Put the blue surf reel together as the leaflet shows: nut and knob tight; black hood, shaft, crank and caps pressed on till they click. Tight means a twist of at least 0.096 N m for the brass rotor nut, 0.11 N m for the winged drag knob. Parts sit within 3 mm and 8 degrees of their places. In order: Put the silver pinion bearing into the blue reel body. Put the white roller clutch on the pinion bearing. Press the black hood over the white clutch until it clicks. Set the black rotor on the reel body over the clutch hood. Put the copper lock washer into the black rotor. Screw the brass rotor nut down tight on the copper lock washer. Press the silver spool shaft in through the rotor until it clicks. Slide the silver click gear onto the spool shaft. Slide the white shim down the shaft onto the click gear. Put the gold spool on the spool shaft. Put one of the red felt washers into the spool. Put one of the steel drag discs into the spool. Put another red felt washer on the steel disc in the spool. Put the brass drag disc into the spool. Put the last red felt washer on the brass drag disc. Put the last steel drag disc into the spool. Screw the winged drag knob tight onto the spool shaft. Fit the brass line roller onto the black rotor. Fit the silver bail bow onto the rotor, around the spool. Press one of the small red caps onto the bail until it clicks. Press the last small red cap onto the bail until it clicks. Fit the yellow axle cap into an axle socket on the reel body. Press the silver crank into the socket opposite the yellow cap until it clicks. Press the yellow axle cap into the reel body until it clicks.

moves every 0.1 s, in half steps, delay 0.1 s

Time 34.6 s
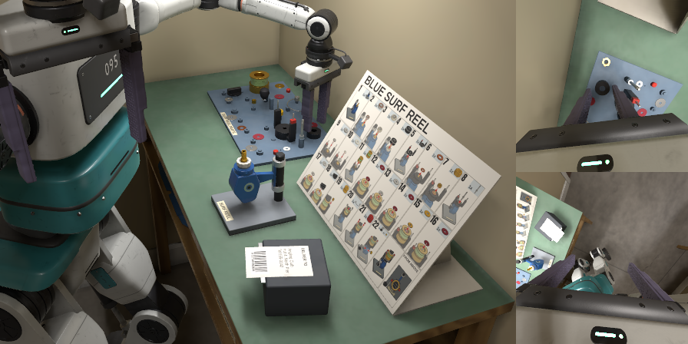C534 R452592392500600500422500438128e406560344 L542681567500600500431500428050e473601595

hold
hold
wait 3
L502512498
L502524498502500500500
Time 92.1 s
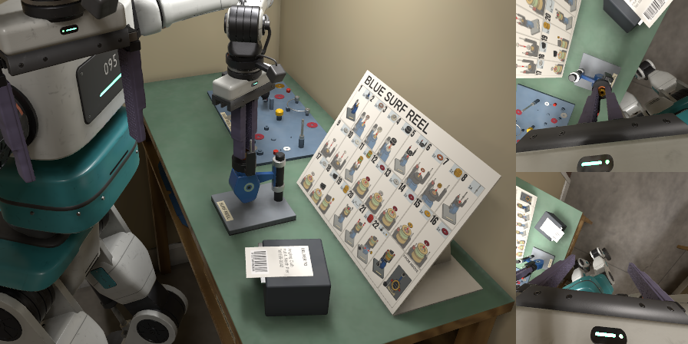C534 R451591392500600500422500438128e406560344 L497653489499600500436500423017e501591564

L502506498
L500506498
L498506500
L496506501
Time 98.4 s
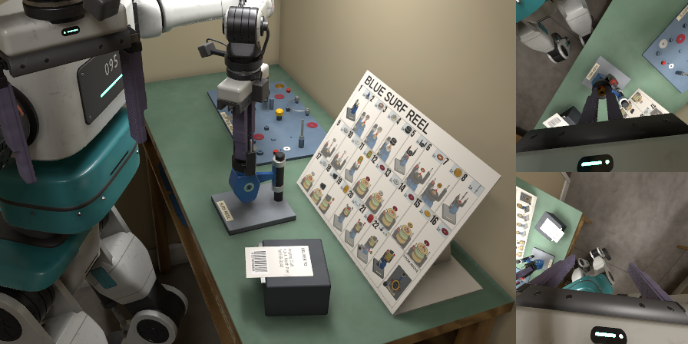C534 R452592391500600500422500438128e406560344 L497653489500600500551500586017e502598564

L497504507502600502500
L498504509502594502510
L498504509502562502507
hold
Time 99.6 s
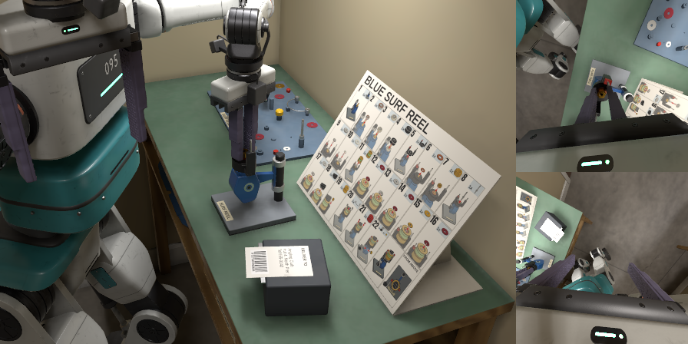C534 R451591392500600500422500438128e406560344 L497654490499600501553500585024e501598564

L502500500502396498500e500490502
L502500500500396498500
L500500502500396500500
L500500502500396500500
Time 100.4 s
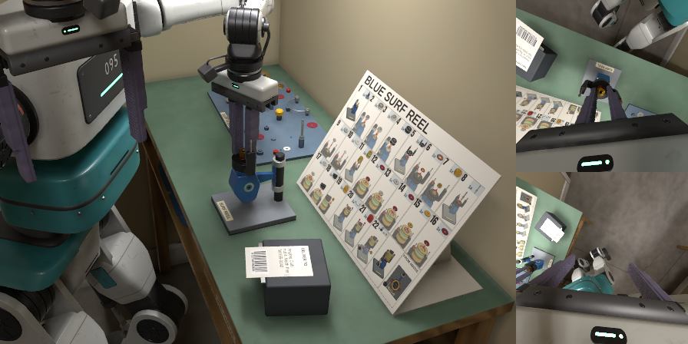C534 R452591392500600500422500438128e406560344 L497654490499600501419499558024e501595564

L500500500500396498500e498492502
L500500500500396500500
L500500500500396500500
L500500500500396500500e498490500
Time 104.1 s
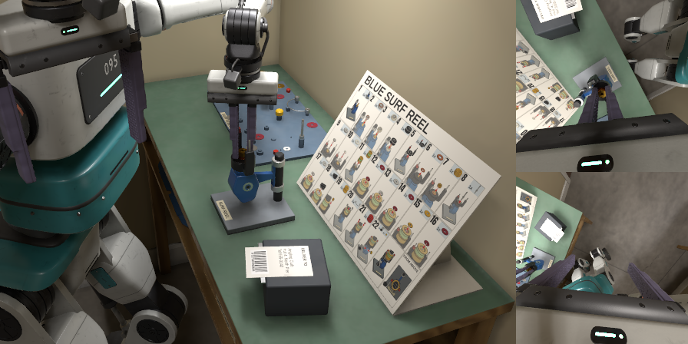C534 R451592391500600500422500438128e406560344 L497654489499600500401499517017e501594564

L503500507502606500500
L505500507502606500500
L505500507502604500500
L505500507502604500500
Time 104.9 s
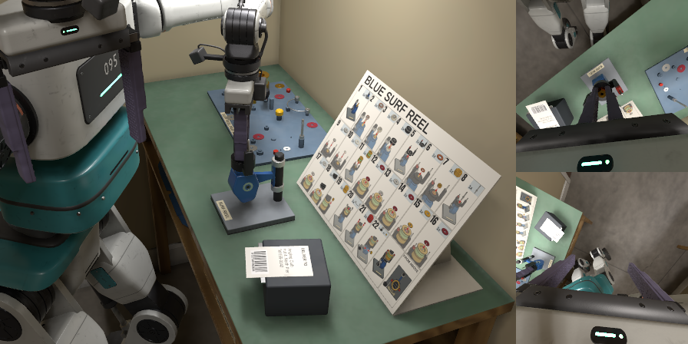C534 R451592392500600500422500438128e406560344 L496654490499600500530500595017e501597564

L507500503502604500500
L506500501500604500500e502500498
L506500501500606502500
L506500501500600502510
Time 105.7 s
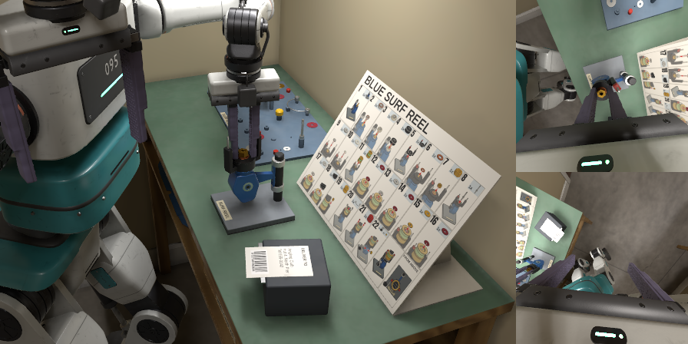C534 R452592392500600500422500438128e406560344 L497654490500600501598500519024e502599564

L500500500500456500500
L500500500500416500500
L500500500502400500500e502492500
L500500500502396500500
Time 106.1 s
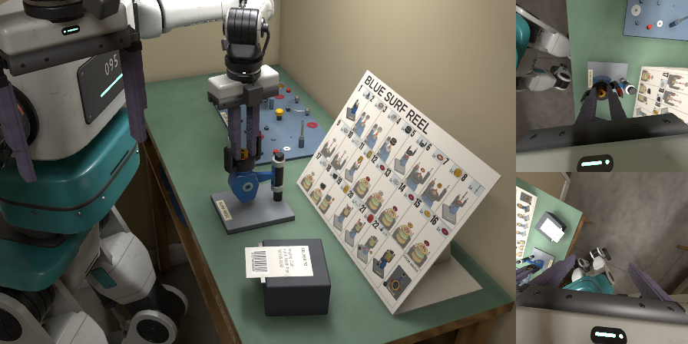C534 R452592392500600500422500438128e406560344 L497654490499600501575500566024e502598564

L502500500500396498500
L500502500500396498500e497490507
L500500500500396498500
L500500500502396500500
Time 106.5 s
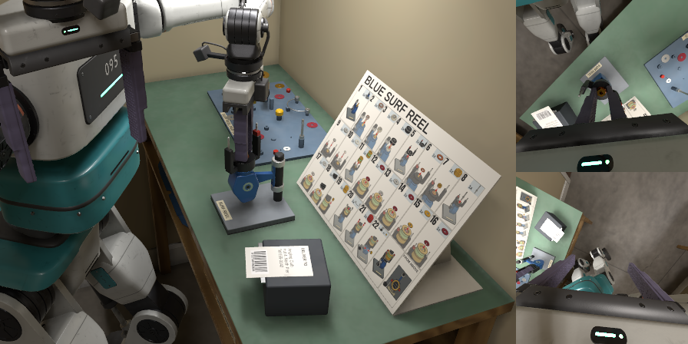C534 R451592392500600500422500438128e406560344 L497654490500600501504499600024e501597564

L500502500502396500500
L500500500502396498500
L500500500500396498500e498492502
L500502500500396500500
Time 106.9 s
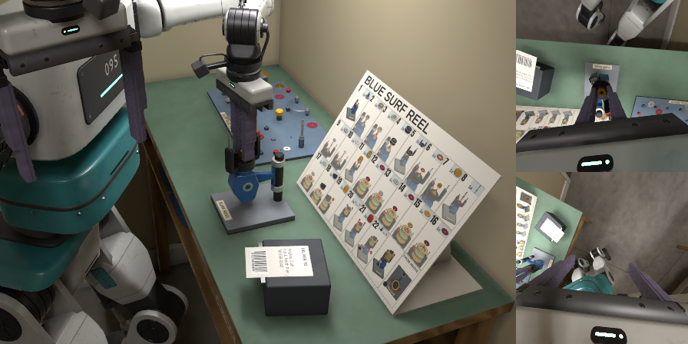C534 R452592392500600500422500438128e406560344 L497654490500600501438499579024e502596564

L500500502500396500500
L500500500502396500500
L500500500502396500500e500488500
L500500500500396498500
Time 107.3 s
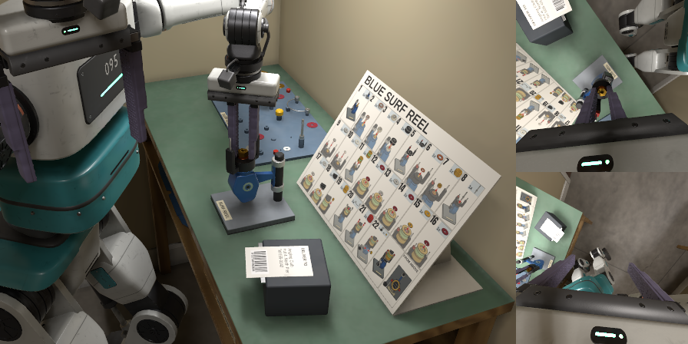C534 R452592392500600500422500438128e406560344 L497654490499600501400499510024e501595564

L502500500500396498500
L502500500500396498500
L502500500502396500500
L502500502502396500500e500490500
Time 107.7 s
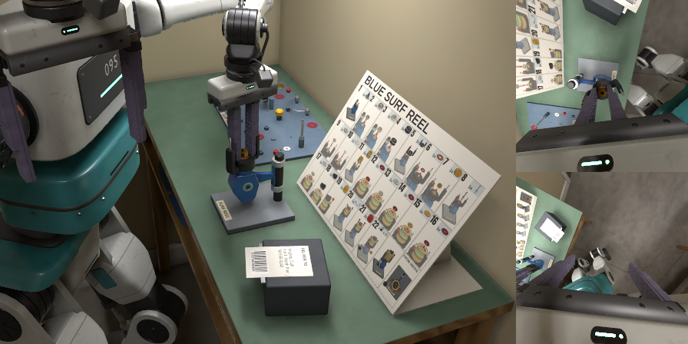C534 R451592392500600500422500438128e406560344 L497654490499600501431500428024e501593564

L502500502500396498500
L500500502500396498500
L500500502500398500500e498490498
L500500500502398500500
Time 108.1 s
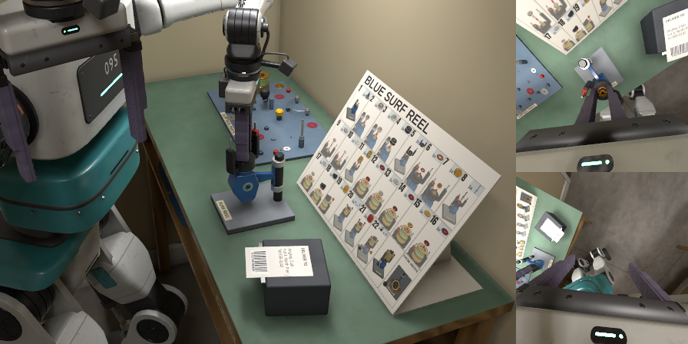C534 R452592392500600500422500438128e406560344 L497654490499600501504501400024e501591565

L500500500502396498500
L500500500500404498500
L500502500500442500500
L500502500500480500500
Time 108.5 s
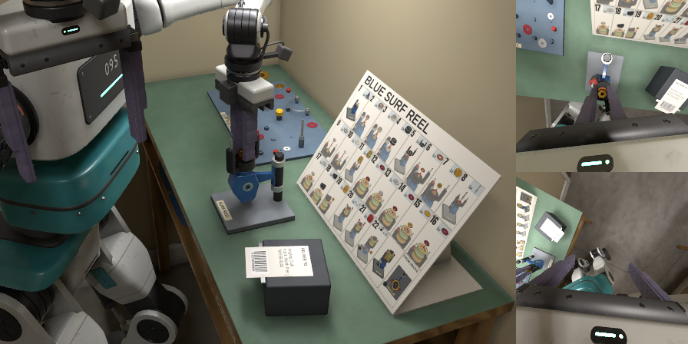C534 R452592392500600500422500438128e406560344 L497654490500600501564501423024e501590565

L500500500
L500500500500502500476
hold
hold
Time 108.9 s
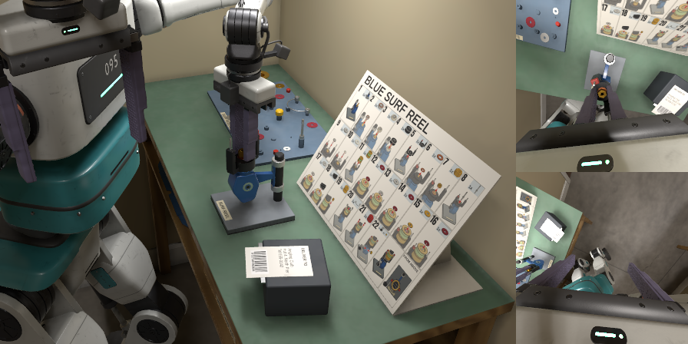C534 R452592392500600500422500438128e406560344 L497654490500600501565501424024e501590565

hold
hold
hold
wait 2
L500500500500544500500e499496504
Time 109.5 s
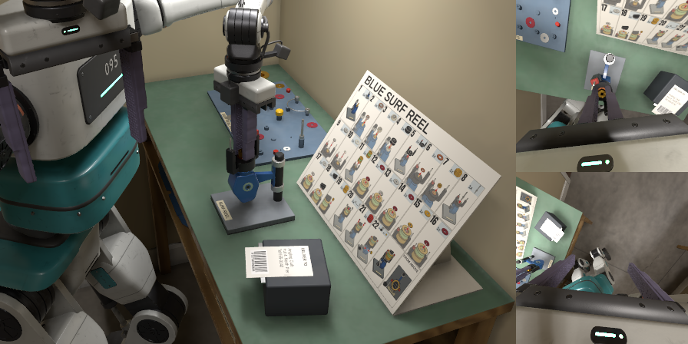C534 R452592392500600500422500438128e406560344 L497654490500600501565501424017e501590565

L500502500500588502500
L498502500500602502500
L498500502500604502500
L498502502500604502500
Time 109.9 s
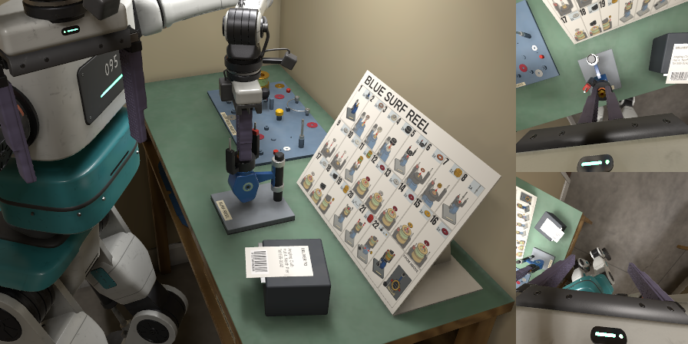C534 R452592392500600500422500438128e406560344 L497654490500600501497501400017e501591564

L498502502500604502500e500502500
L499502504500604502500
L499502504502604502500
L499502506502604502500
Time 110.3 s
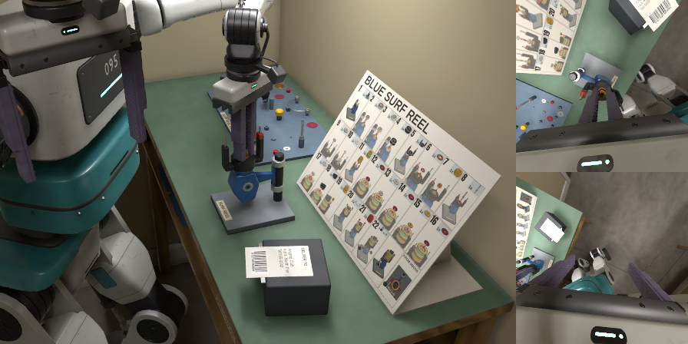C534 R451592391500600500422500438128e406560344 L497654490500600500433500426017e501592565

L499502506502604502500
L500502508502606502500
L502502508502600502500e500502500
L502502508502574500500
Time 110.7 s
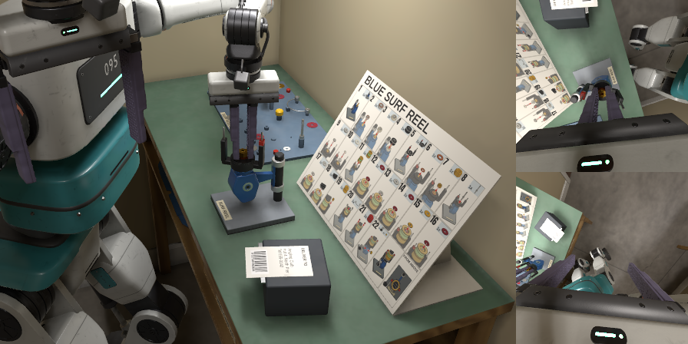C534 R451592391500600500422500438128e406560344 L497654489499600500400499497017e501594564

L503502507502548500500
L503502507502538500500
L503502507502534500500
L503502507502534500500
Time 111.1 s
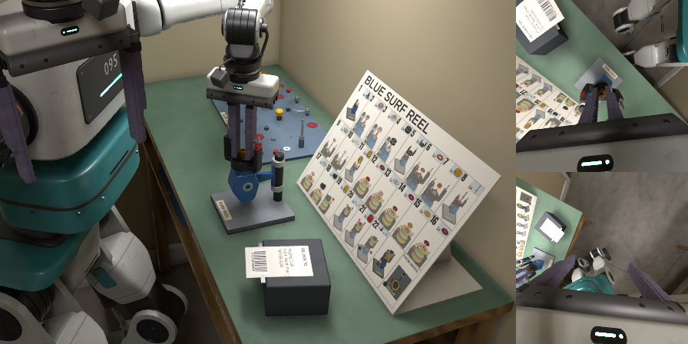C534 R451592391500600500422500438128e406560344 L496654489500600500406500535017e501595564

L505502507502534500500
L505502507502534500500
L505502507502534500500
L505502507502536500500
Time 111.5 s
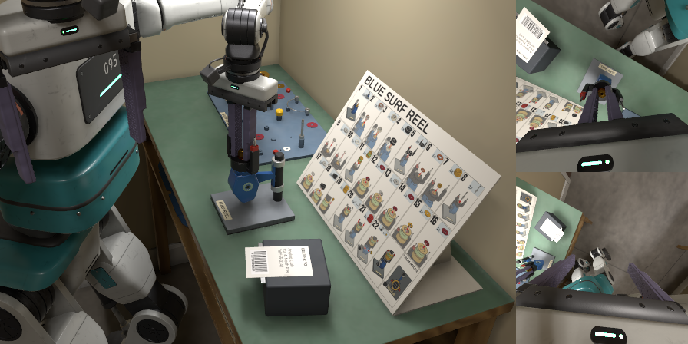C534 R451592392500600500422500438128e406560344 L496654490499600500419499558017e501595564

L505502507502536500500
L505502507502534500500
L505502507502538500500
L507502507502564500500e500496498
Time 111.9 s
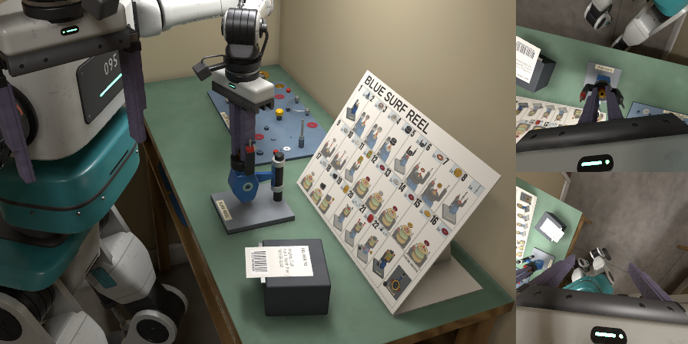C534 R451592392500600500422500438128e406560344 L496654490499600500441499581017e501596564

L507502505502586500500
L507502505502572500500
L507502505500548500500
L507502505500538500500
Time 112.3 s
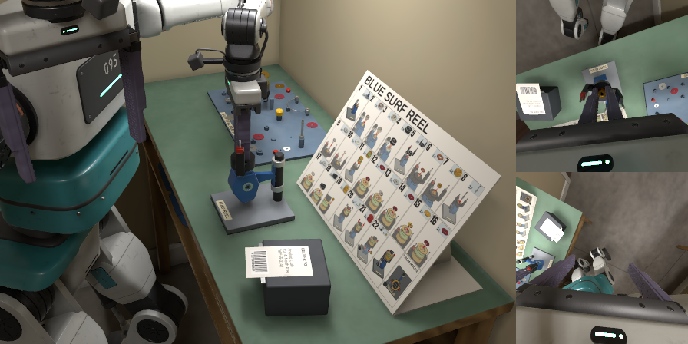C534 R451592392500600500422500438128e406560344 L496654490499600500489500599017e501597564

L507502505502536500500
L507502503502534500500
L507502503502538500500
L507502503500564500500
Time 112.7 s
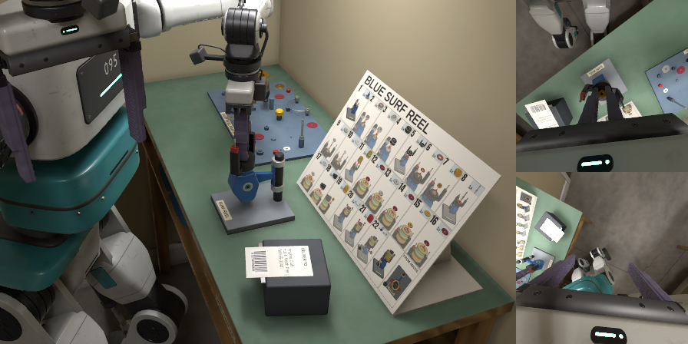C534 R451591392500600500422500438128e406560344 L496654490499600501513499599017e502597564

L507502503500590500500
L507502503500602500500e500502502
L506502501500600500500
L506502501500574500500
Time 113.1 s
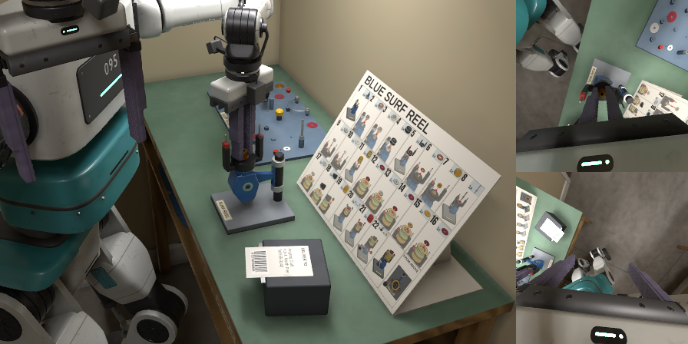C534 R451592392500600500422500438128e406560344 L496654490499600501579500562017e502598564

L506502499500548500500
L506502499500538500500
L504502499500536500500
L504502499500534500500
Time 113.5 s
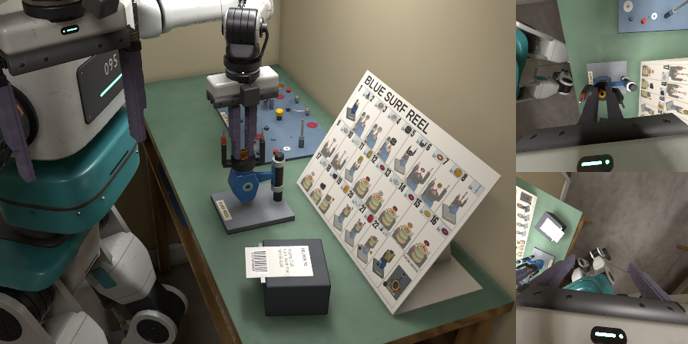C534 R451591392500600500422500438128e406560344 L496654491500600501594500533017e502599564

L504502499500532500510
L504502499500520500507
hold
hold
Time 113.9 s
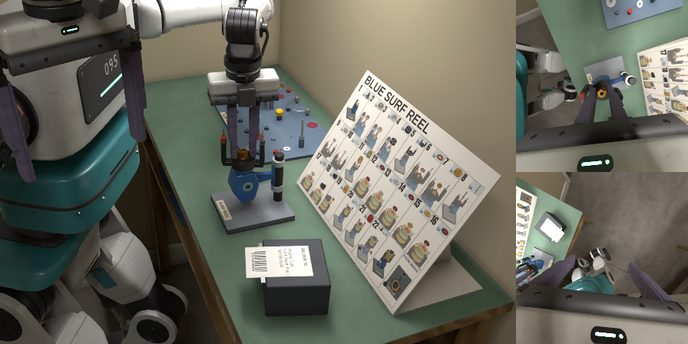C534 R452592392500600500422500438128e406560344 L497654490500600501598500518027e502600564

hold
hold
L502500500500492500500
L502500500500456500500e500490500
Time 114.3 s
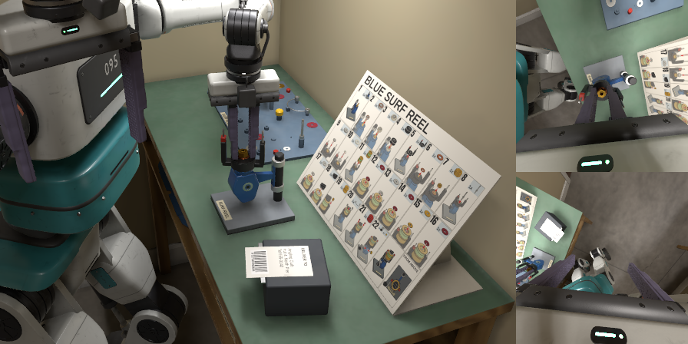C534 R451592392500600500422500438128e406560344 L497654490499600501598501520024e502600564

L502500500502416498500
L502500502502398498500
L502500502500396498500
L502500502500396498500
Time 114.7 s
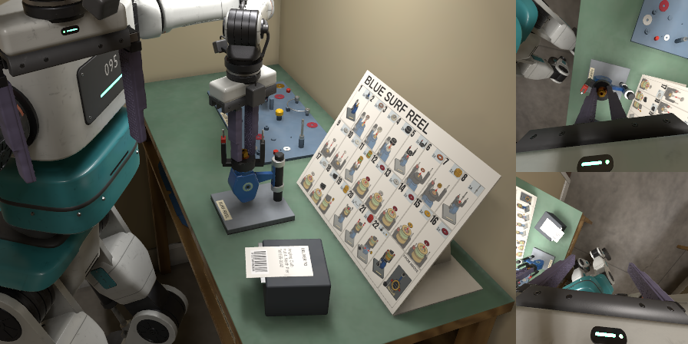C534 R451592392500600500422500438128e406560344 L497654490499600501561500579024e502598564

L502500502502394498500e500490500
L502500502502394498500
L500500502502396498500
L498500502500396500500
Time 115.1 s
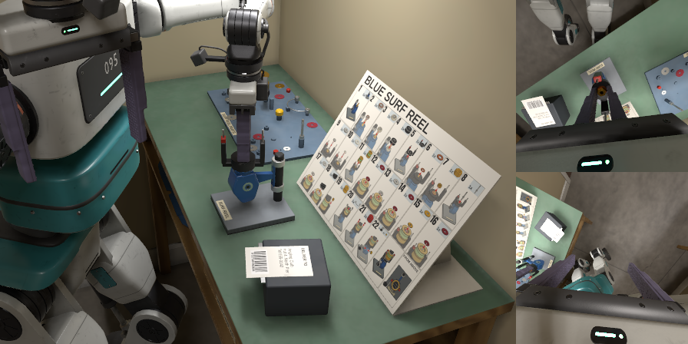C534 R452592392500600500422500438128e406559343 L497654490500600501484499599024e502597564

L500500500500396500500e498490502
L500500500502396500500
L500500500502396500500
L500500500500396498500
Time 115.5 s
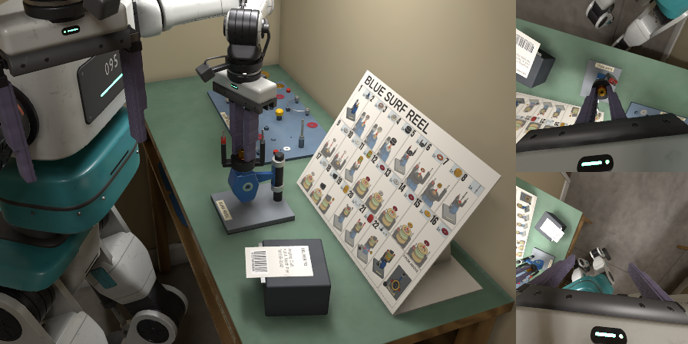C534 R452592392500600500422500438128e406560344 L497654490499600501418499557024e501595564

L500500500500396498500
L500500500502396500500e500486500
L502500500502396500500
L502500498500396498500
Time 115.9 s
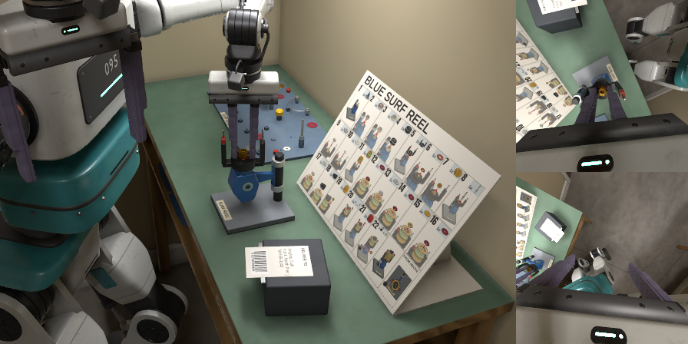C534 R451592392500600500422500438128e406560344 L497654491499600501401499490024e501594564

L502500500500396498500
L502500502500396498500
L502500502502396498500
L502500502502396500500e500486498
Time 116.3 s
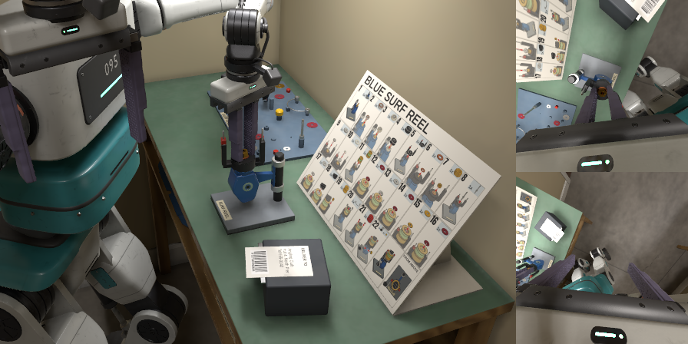C534 R451592392500600500422500438128e406560344 L497654490500600501438500421024e501593565

L500500502500396500500
L500500502500396498500
L500500502502398498500
L500500502502398500500
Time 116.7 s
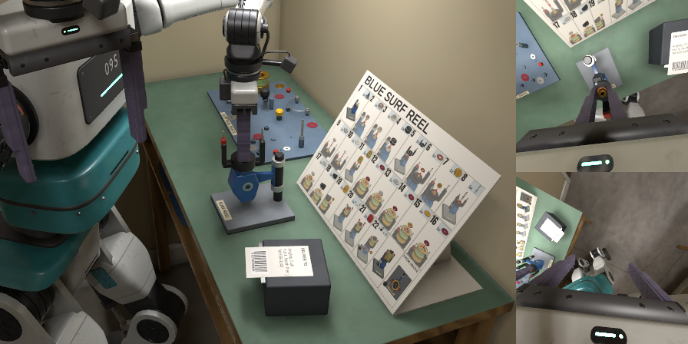C534 R452592392500600500422500438128e406560344 L497654490500600501523501403024e501591564

L500500500500404500500
L500500500500440500500
hold
hold
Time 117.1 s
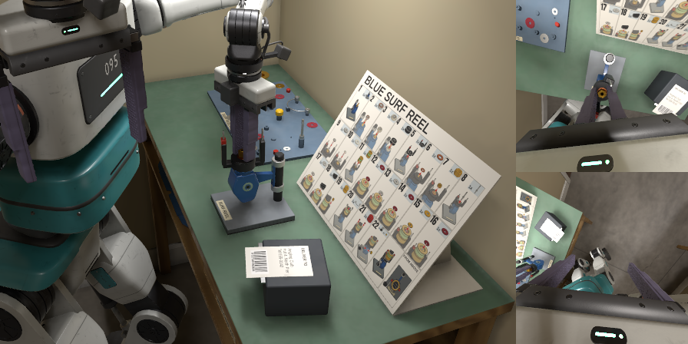C534 R452592392500600500422500438128e406560344 L497654490499600501565502424024e501590564

L500500500500500500490
L500500500500500500476
hold
hold
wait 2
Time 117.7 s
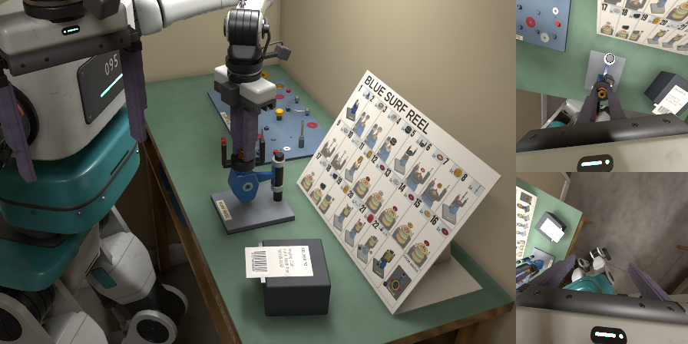C534 R452592392500600500422500438128e406560344 L497654490499600501565502424022e501590564

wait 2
L500500500498544500500e498498500
L500500500498586500500
L500500500500598500500
L500500500500600500500
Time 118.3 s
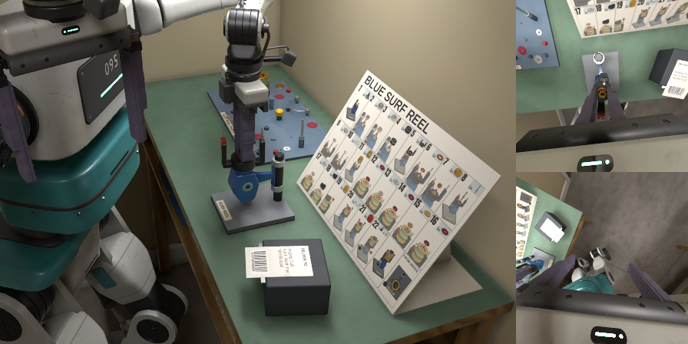C534 R452592392500600500422500438128e406560344 L497654490500600501527501404022e501591565

L498500502500600502500e500502500
L498500502500598502500
L498500502500600502500
L499500504502600500500
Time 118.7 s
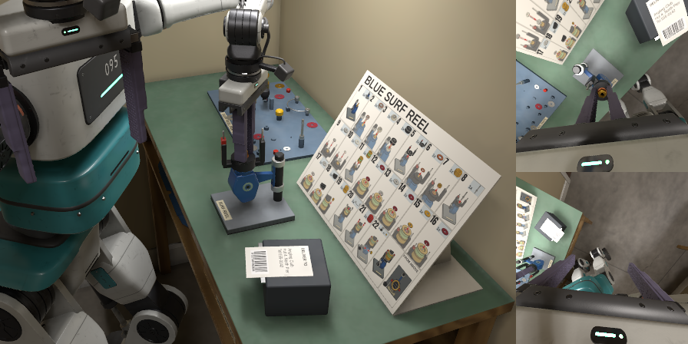C534 R452592392500600500422500438128e406560344 L497654490499600500444500417022e501593565

L499500504502600500500
L499500504502600502500e502502498
L501500506502600502500
L501500506500600500500
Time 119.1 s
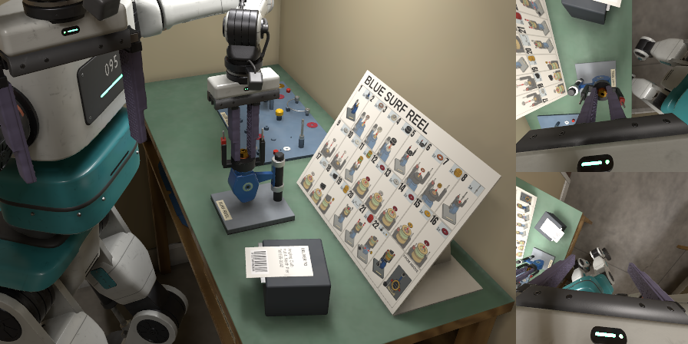C534 R452592391500600500422500438128e406560344 L497654490499600500402499480022e501594564

L501500506502598500500
L501500506502598500500e501500496
L503500506502600500500
L503500506502600500500
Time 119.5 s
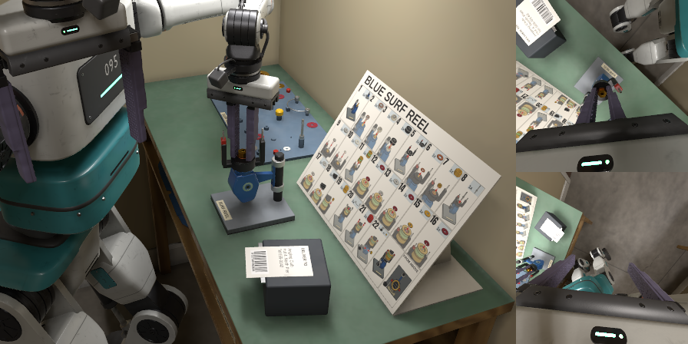C534 R451592392500600500422500438128e406560344 L496654490499600500416499554022e501595564

L505500505502600500500
L505500505500600500500
L505500505500598500500e498498502
L505500505500590500510
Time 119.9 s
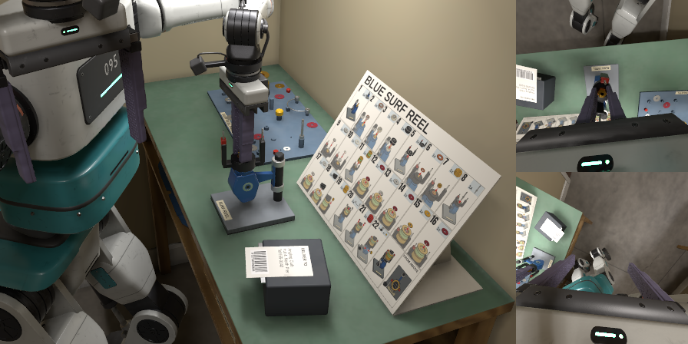C534 R451592392500600500422500438128e406560344 L496654490499600500469499595022e501597564

L507500503502556498500
L507500503502518498500
hold
hold
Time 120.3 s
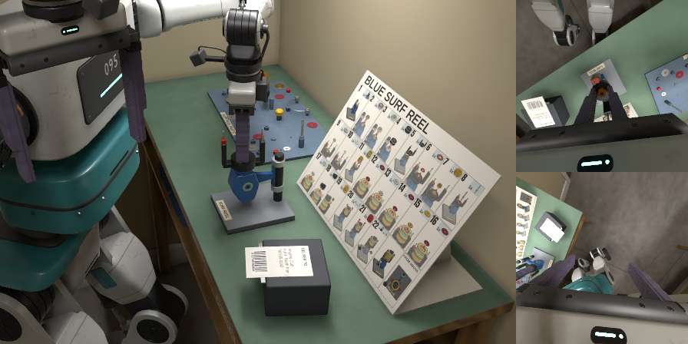C534 R451592392500600500422500438128e406560344 L497654490499600501503499600032e502597564

L500500500500500498492
hold
hold
hold
